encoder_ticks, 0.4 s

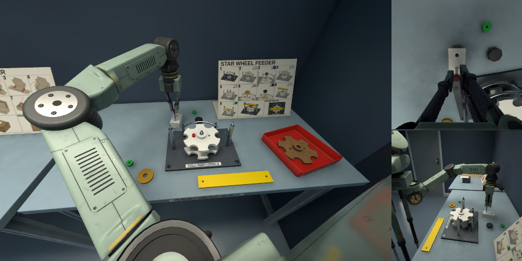R joints -25 115 87 80 66 97 -24, 762 -169 109, 0 0 -100, -53 -85 0, 13. Torso joints 609. Base. Head -25 43. Camera 231 -35 463, 66 -31 -69, -43 -90 0
1760,3351,3041,2953,2803,3149,1772,13,609,0,0,2048,1761,2542

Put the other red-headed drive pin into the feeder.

1756,3381,2955,2978,2775,3218,1841,0,608,0,0,2048,1761,2542
